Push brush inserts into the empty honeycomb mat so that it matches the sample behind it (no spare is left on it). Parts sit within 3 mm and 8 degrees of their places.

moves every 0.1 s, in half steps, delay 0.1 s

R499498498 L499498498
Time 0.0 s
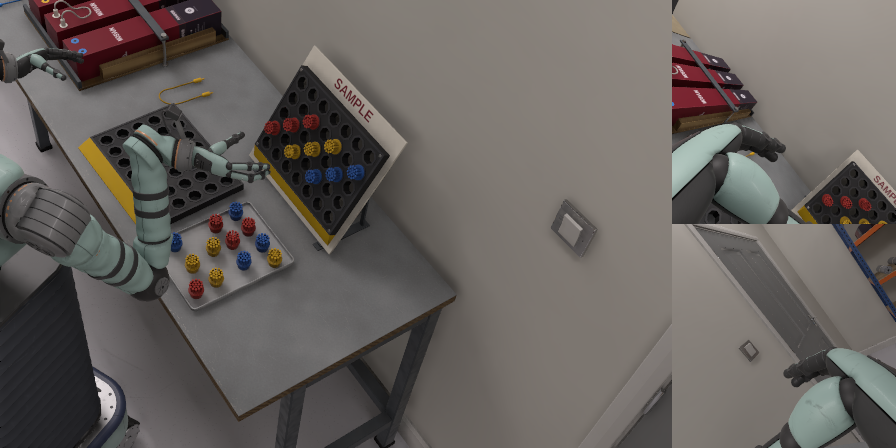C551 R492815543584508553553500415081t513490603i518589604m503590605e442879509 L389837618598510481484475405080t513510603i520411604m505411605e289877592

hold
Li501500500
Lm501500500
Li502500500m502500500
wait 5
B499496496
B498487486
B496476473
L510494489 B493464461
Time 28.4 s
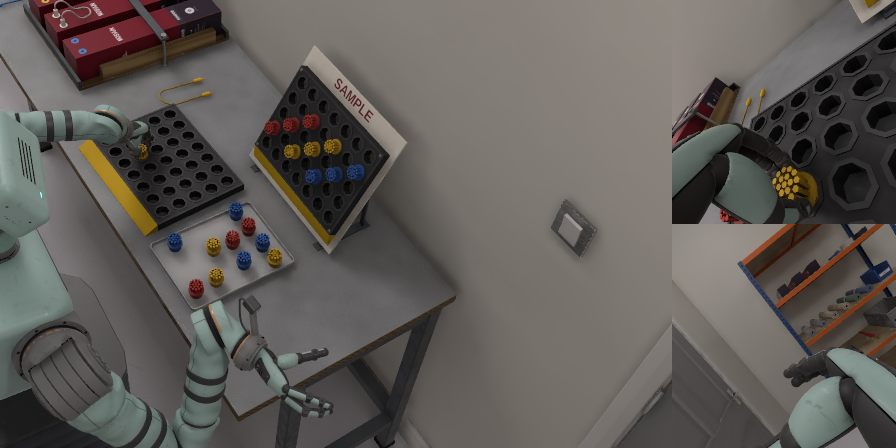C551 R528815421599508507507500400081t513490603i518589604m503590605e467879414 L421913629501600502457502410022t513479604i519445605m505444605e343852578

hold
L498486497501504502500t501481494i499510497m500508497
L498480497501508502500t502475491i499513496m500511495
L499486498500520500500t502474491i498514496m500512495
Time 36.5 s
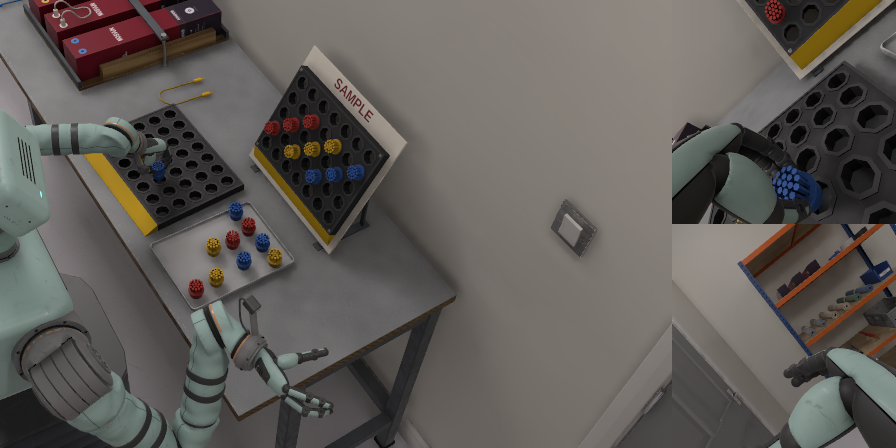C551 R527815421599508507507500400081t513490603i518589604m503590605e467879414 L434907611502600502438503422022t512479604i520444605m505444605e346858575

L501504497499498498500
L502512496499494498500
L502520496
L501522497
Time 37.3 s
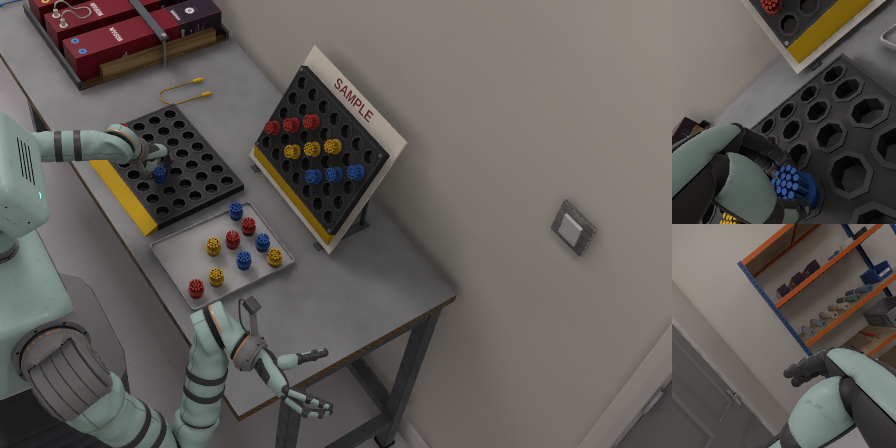C551 R527815420599508507507500400081t513490603i518589604m503590605e467879414 L435912611503600502440503420022t512478604i520444605m505444605e347861573

L499492498
L498484497499498498500
L499484498499484498500
L499490498500472500500
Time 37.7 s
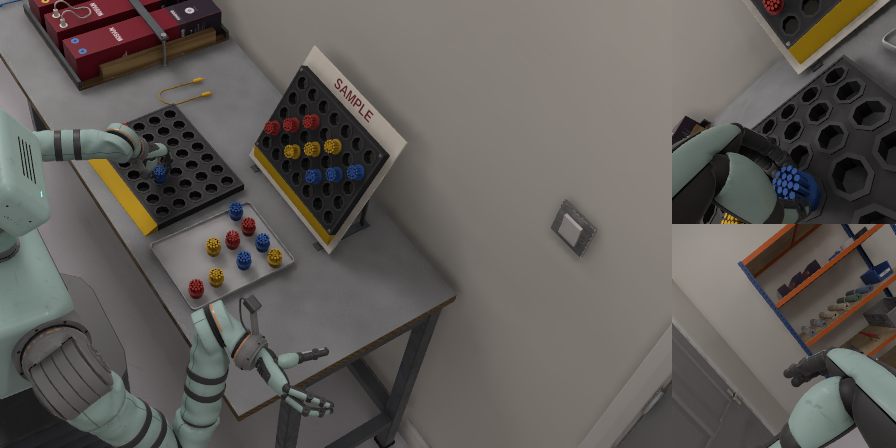C551 R528815421599508507507500400081t513490603i518589604m503590605e467879414 L435911611503600502442503419022t512479604i520444605m505443605e347861574

L498502497500480500500
L500512496
L499510498
L499504498
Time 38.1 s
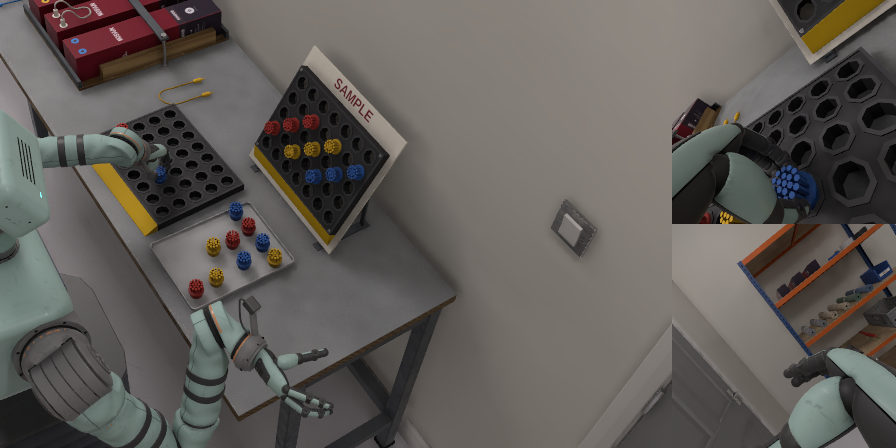C551 R528815421599508507507500400081t513490603i518589604m503590605e467879414 L435912611503600502452503413022t512478604i520444605m505443605e349864571

hold
hold
L499488498t502482494i499511497m500508497
L498482497500506500500t503476492i498514496m500511496
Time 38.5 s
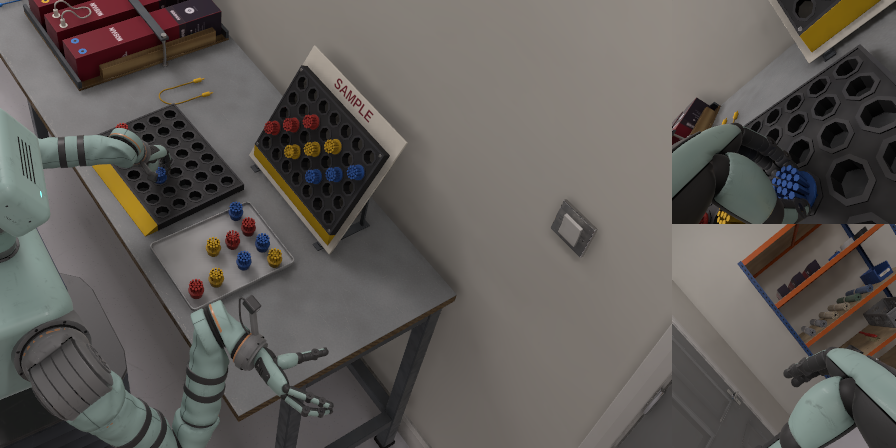C551 R527815421599508507507500400081t513490603i518589604m503590605e467879414 L435913611503600502451503413022t512478604i520444605m505443605e349864571

L498484497500520500500t503475491
L499492498500532500500t504474490i498515495m500513495
L499494498500538500500
L499496498500536500500
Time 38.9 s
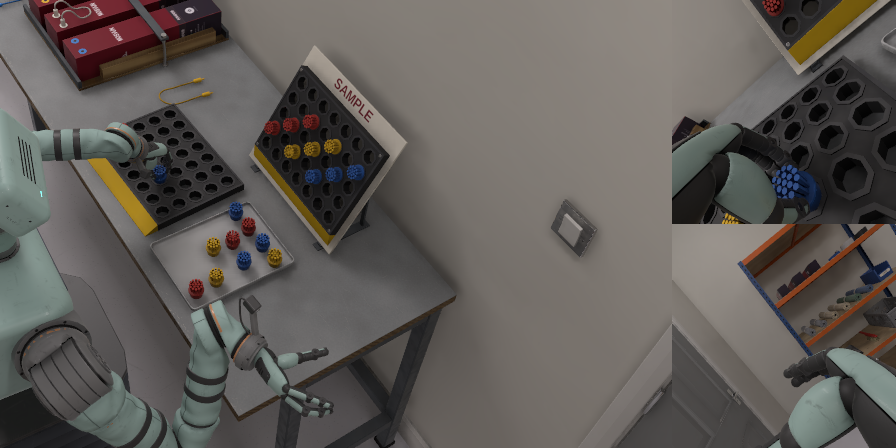C551 R528815421599508507507500400081t513490603i518589604m503590605e467879414 L435911611503600501437503422021t512478604i521444605m505444605e347861574

L499504498500526500500
L499514498500516500500
L498522497
L498528497500502500500
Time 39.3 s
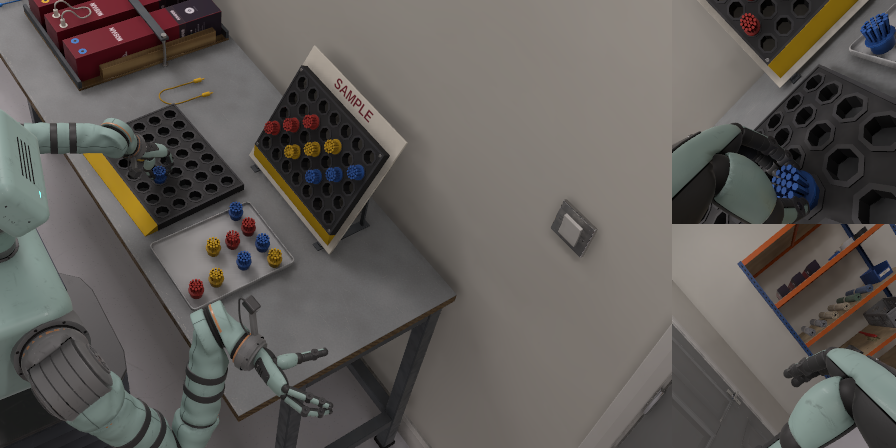C551 R527815421599508507507500400081t513490603i518589604m503590605e467879414 L435912611503600501425503434020t511477604i522445605m506444605e345856576

L498534497
L499534498
L498528497
L499526498t503480494i497511497m500509497
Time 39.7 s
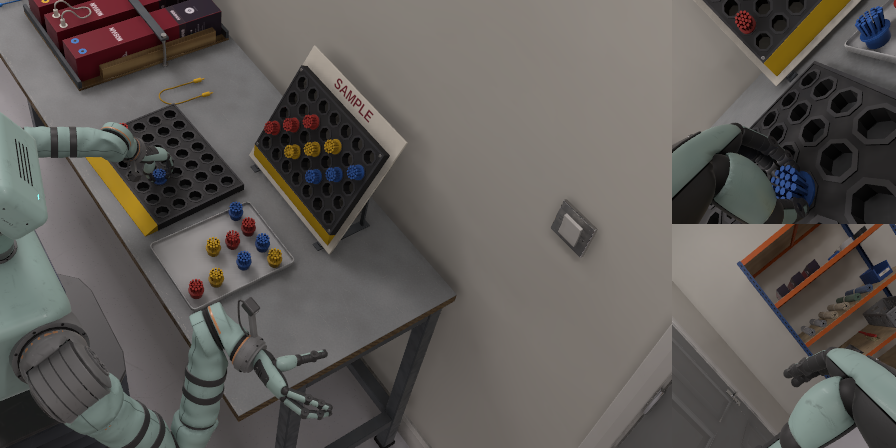C551 R527815420599508507507500400081t513490603i518589604m503590605e467879414 L435915611504600502424504435020t511477604i522445605m505444604e346858575

L499512498t501494499i499504499m500504499
L499498498t500501500i500499500m500500501
L499496498t500502500i500499500m500499500
Lt500502500i500498500m500499500
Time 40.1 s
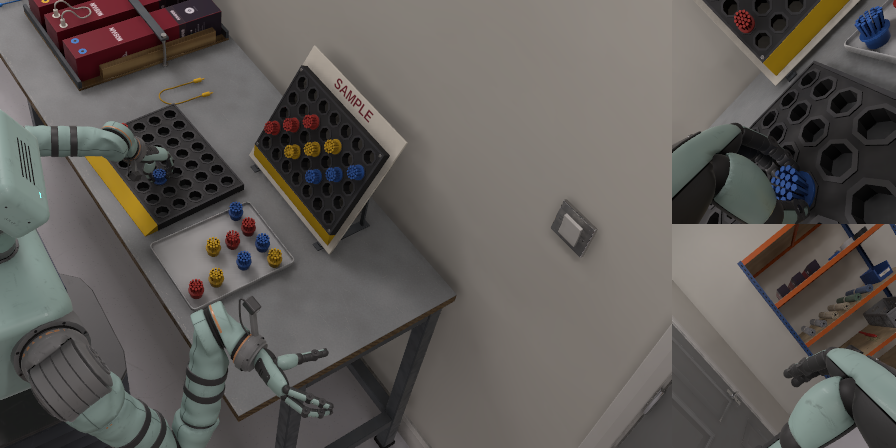C551 R528815421599508507507500400081t513490603i518589604m503590605e467879414 L435915611503600501424503435024t511480604i522444605m505443605e345858576

L498496497t500501500i500498500m500497500
Lt501504500i500495500m500495500
Li499496500m500494501
L499488498t502502501i499497500m500497501
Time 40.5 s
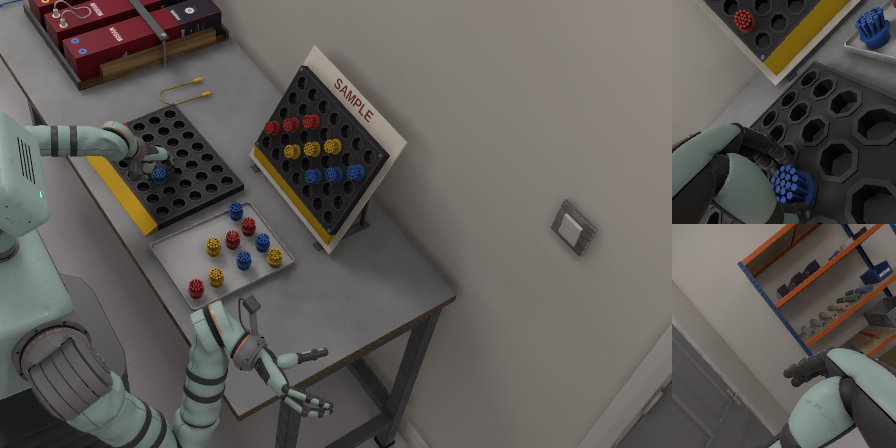C551 R527815421599508507507500400081t513490603i518589604m503590605e467879414 L435914611503600501424503435030t511482604i522440605m505439604e345857576

L499476498m500500501
L506458494507502496500i499499500
L515444486515504493500t501501500i499499500m500501500
L531442471520506487500t500502500i500498500m500498500
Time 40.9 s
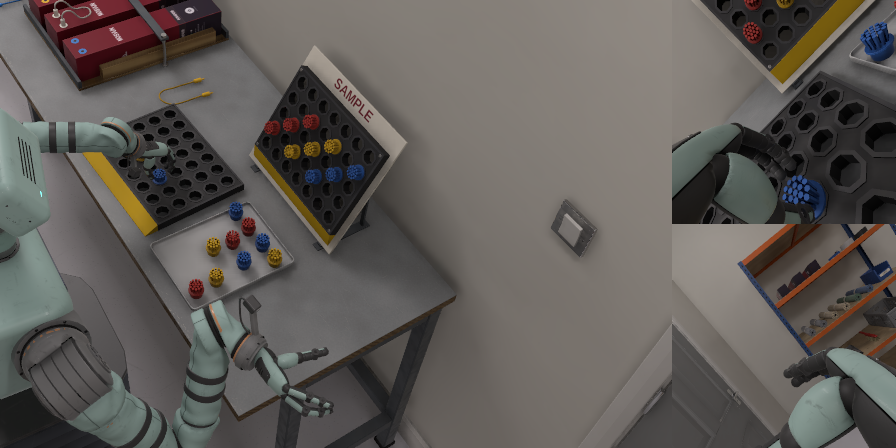C551 R528815421599508507507500400081t513490603i518589604m503590605e467879414 L436908610505600504424507436033t512484605i520438605m505438605e344856576

L551446458525510484500i500498500
L569458449526512481500t500501500
L578472443525510479500e540548474
L579484442518510484500
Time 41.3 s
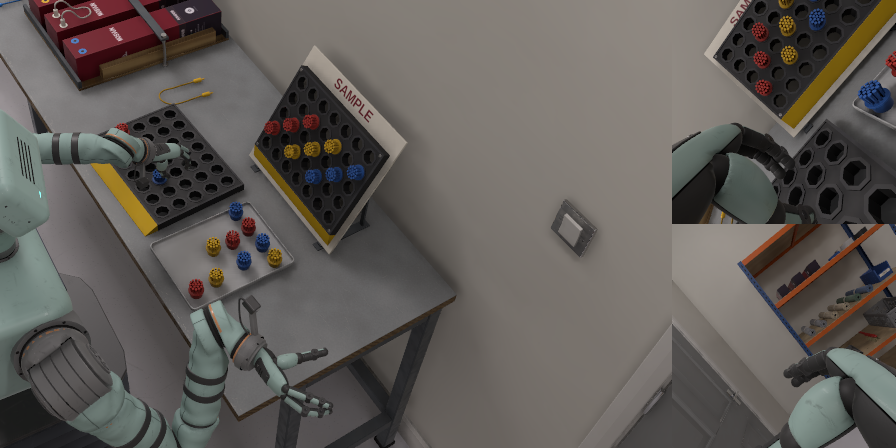C551 R527815421599508507507500400081t513490603i518589604m503590605e467879414 L448898602518596521422527444037t513485605i520436605m505436606e347861573

L581490441510512489500
L582494443499512498500
L584496446487512509500
L584498446479512518500
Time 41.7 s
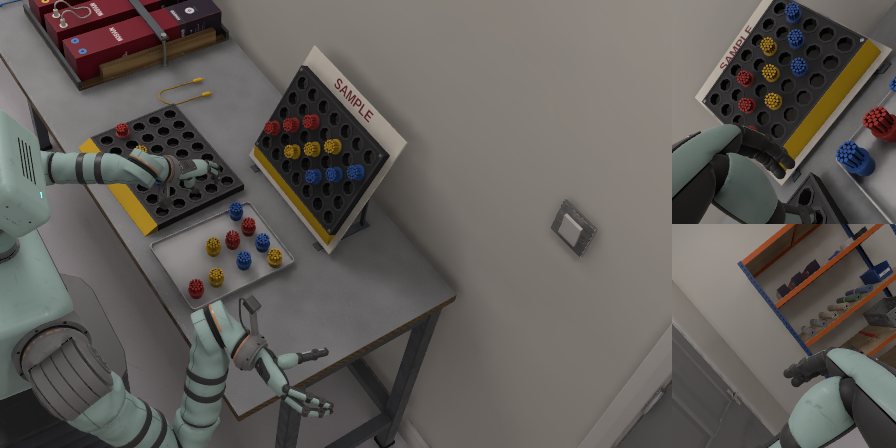C551 R528815421599508507507500400081t513490603i518589604m503590605e467879414 L467897590524594523419533452037t513485605i520436605m505436606e361869569

L583500447476512522500
L574502453479510523500
L561504461484508520500
L540506474488506515500
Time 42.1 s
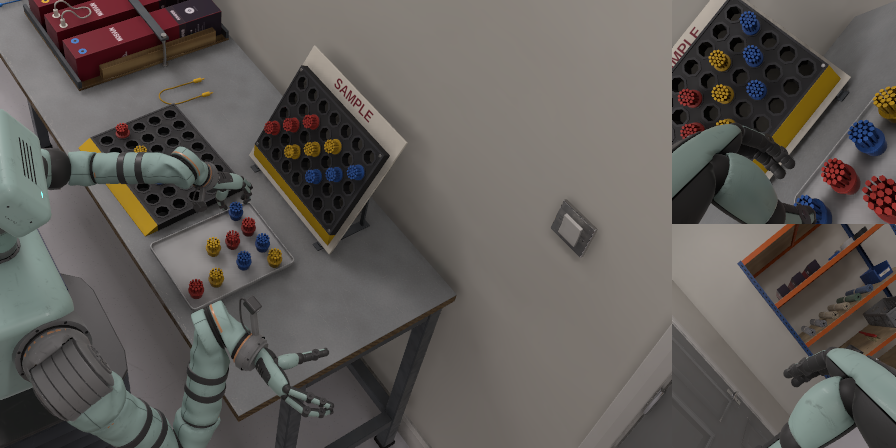C551 R528815421599508507507500400081t513490603i518589604m503590605e467879414 L484898579509599507411511455037t513485605i520436605m505436606e383867569

L521508484494504509500
L507504493498502504500
L501498497498500501500
hold
